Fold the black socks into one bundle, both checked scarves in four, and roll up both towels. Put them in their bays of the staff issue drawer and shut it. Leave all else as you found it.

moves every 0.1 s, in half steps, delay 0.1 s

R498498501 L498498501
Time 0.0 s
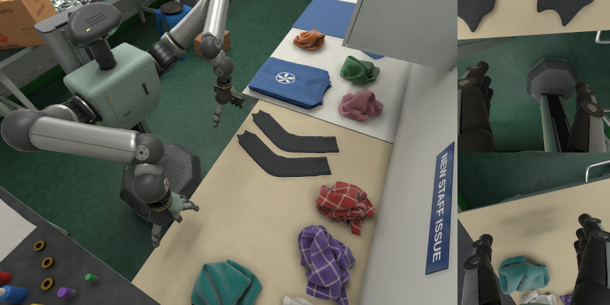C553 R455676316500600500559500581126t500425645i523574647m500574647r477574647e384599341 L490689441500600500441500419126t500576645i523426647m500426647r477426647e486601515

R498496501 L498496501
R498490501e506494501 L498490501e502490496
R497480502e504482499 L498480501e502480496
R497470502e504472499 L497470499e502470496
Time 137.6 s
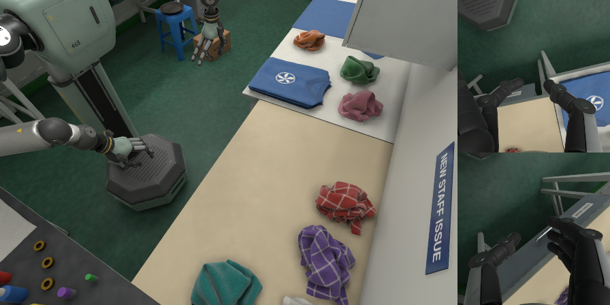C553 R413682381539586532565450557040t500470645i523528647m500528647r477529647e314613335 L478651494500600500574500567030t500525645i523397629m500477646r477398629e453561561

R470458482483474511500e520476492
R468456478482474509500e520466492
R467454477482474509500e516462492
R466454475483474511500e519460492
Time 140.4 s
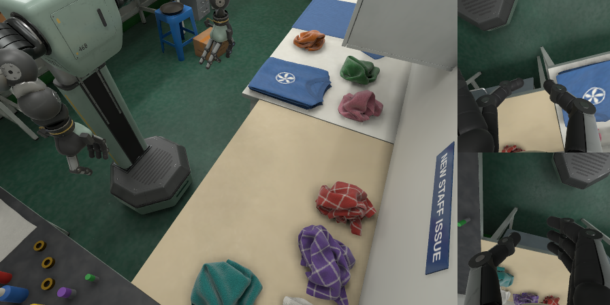C553 R397646349500600499514501599040t500470645i523528647m500528647r477529647e327564330 L489651487500600500574500567030t500525645i523397629m500477646r477398629e465562554

B548497500
B553497500
B557497500
B557496500
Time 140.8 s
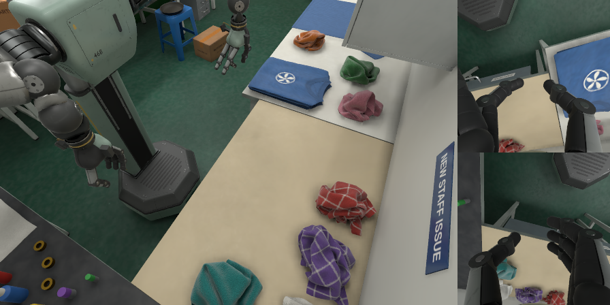C553 R414645339500600499514501599040t500470645i523528647m500528647r477529647e345564319 L507651476500600500574500567030t500525645i523397629m500477646r477398629e483562543

B560496500
B559496499
B560496499
B558496500
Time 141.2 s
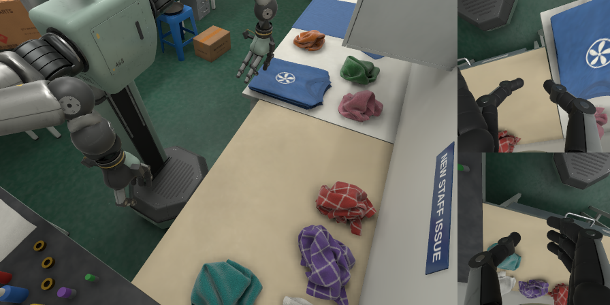C553 R436646325500600499514501599040t500470645i523528647m500528647r477529647e366564306 L529651462500600500574500567030t500525645i523397629m500477646r477398629e504562530

B554497500
B552497500
B548497500
B543497500
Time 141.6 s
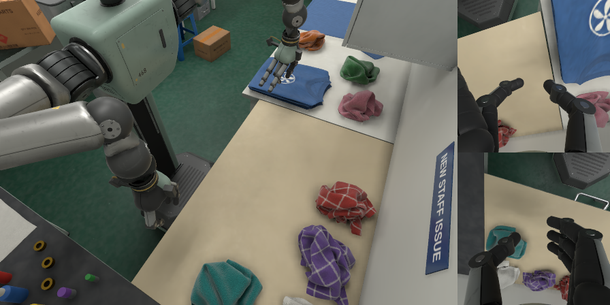C553 R457646312500600499514501599040t500470645i523528647m500528647r477529647e387564293 L550651449500600500574500567030t500525645i523397629m500477646r477398629e525562517

B539498500
B534498500
B527498500
B521499500
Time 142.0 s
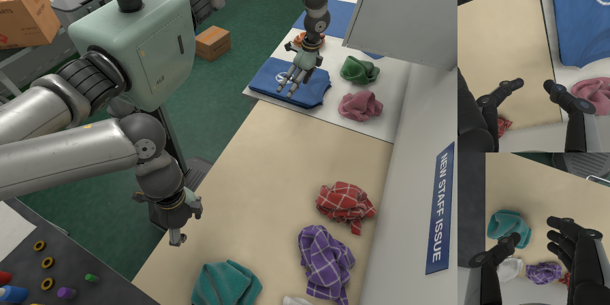C553 R472646303500600500514500599040t500470645i523528647m500528647r477529647e402564284 L565651440500600500574500567030t500525645i523397629m500477646r477398629e540562508

B513499500
B506500500
hold
hold
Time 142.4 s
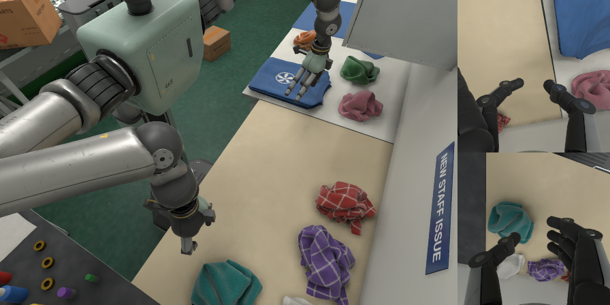C553 R478646299500600500514501599040t500470645i523528647m500528647r477529647e407564280 L570651437500600500574500567030t500525645i523397629m500477646r477398629e545562504

hold
hold
L507502483503514501500
L509502470503528501500t500496500m500503500
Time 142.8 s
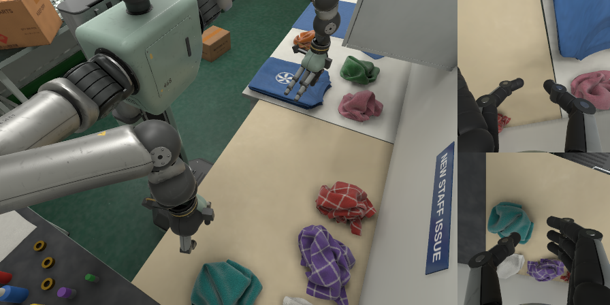C553 R477646300500600499514501599040t500470645i523528647m500528647r477529647e407564280 L570651437500600500574500567030t500525645i523397629m500477646r477398629e545562504

L510502463503532501500t500495500m500504500
L510502463503532501500
L513502464504534500500t500496500m500504500
L514504466504534500500t500495498m500507498r500501501
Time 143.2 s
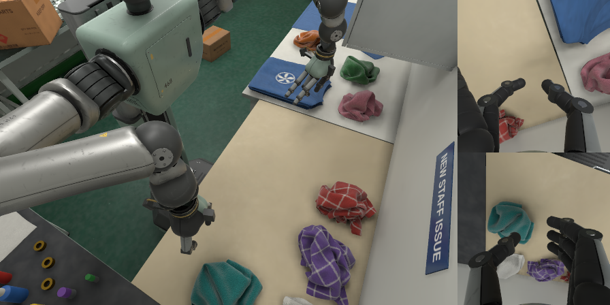C553 R477646300500600499514501599040t500470645i523528647m500528647r477529647e408564280 L573652430499600503587499549023t500521645i523397629m500480646r477398629e549559495

L511504465503534501500t500499500m500500501r500499500
L512504467503532501500t500499500m500501500
L512506467503532501500t500494498i500502502m500509497r500503503e507490449
L512506467502532499500t500500501i500500499m500500501r500501500
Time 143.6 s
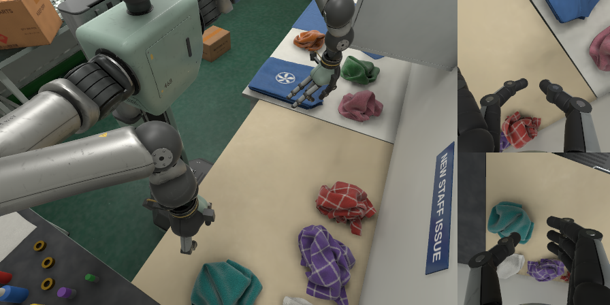C553 R477646300500600499514501599040t500470645i523528647m500528647r477529647e408564280 L576653422500600506597499525018t500518644i523397629m500483646r477397629e551558484

L512504467504532498500m500498501
L512506467504532500500r500498498
L512508467503532501500i500496496r500498499
L513508468503532501500t500501500i500496496
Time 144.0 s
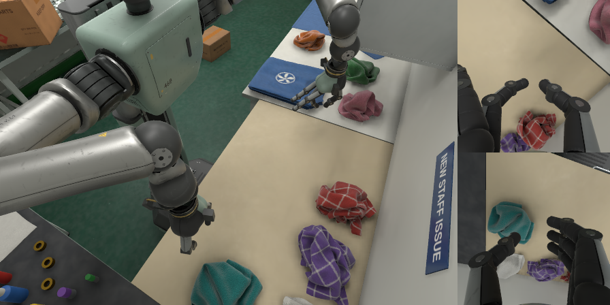C553 R477646300500600499514501599040t500470645i523528647m500528647r477529647e407564280 L578654414502600509600498501016t500518645i523401632m500484646r477398629e552556473

L513506468503532501500
L513506468503532501500
L513508468504532500500
L513510468504532500500
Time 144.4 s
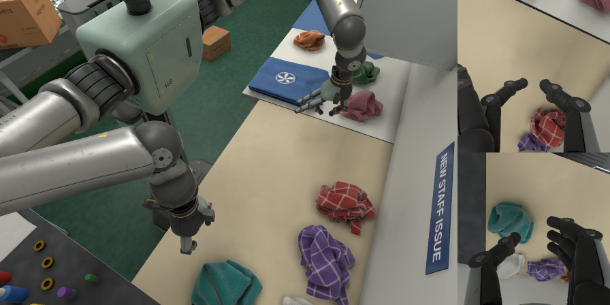C553 R477646300500600499514501599040t500470645i523528647m500528647r477529647e407564280 L582656407503599511597500476017t500518645i523401632m500483646r477397629e552557463

L513508468502532499500
L513508468502532499500i500496496e493500452
L514510470503532501500
L514510467503534501500
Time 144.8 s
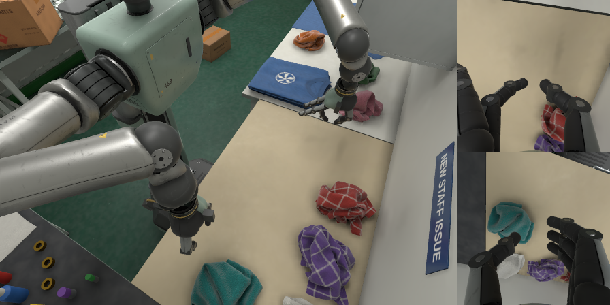C553 R477646300500600499514501599040t500470645i523528647m500528647r477529647e407564280 L585659399506599513588501453018t500518645i523401632m500483646r477397629e551557453

L513510468504534500500i500496496
L513508468504532500500e495518457
L514508470503532501500e498524462
L514510470503532501500i500496496e496522462
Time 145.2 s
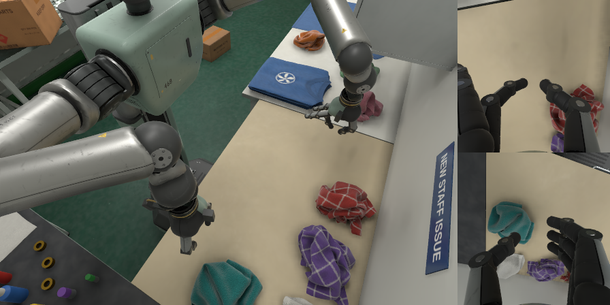C553 R477646300500600499514501599040t500470645i523528647m500528647r477529647e407564280 L588661392509599514574503433018t500518645i523401633m500483646r477397629e550559443

L514510470502532499500
L514510470502532499500
L514512470503532496500i500496496e495526464
L515510472503530494500e495526469
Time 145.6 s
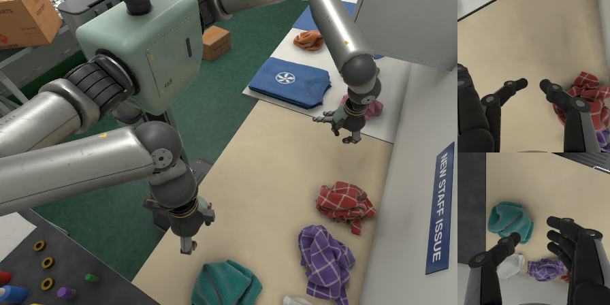C553 R477646300500600499514501599040t500470645i523528647m500528647r477529647e407564280 L591663384512598514555505417018t500518645i523402633m500483646r477397629e549562435

L515510472502530495500e497524472
L514508467501530493500e496524475
L514510470501530493500i500496496e495522473
L514510470502530495500e493522474
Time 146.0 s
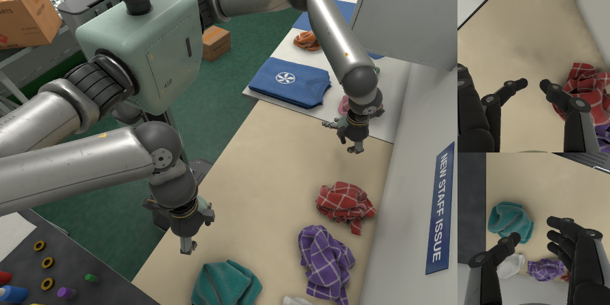C553 R477646300500600499514501599040t500470645i523528647m500528647r477529647e407564280 L595666377519597512534505406018t500518645i523402633m500483646r477397629e548567430

L515510469501532493500e497526477
L515514469501532493500i500493494e498530479
L514512470501530493500e498532479
L514514470501530493500i500496496e497530481
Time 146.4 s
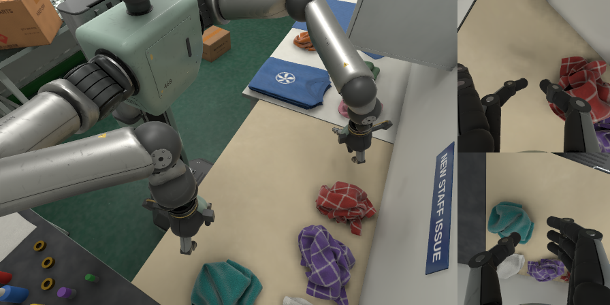C553 R477646300500600499514500599040t500470645i523528647m500528647r477529647e407564280 L598669370526596508512505401018t500518645i523401633m500483646r477397629e547572426

L515514472501530493500e497530481
L515514472502530495500e495530482
L514518475503532494500i500496497e494532480
L515520476503532492500i500496496e497532486
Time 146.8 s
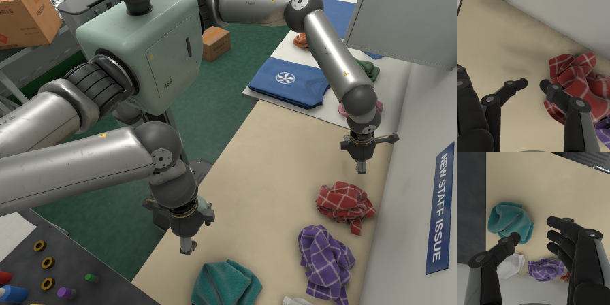C553 R477646300500600499514501599040t500470645i523528647m500528647r477529647e407564280 L602672362531595503489507401018t500518645i523401632m500483646r477397629e546578422

L515524476501530493500e496526488
L516524478499530494500i500499499e496522488
L512526480502530495500e498530492
L513532482502528495500e496540488
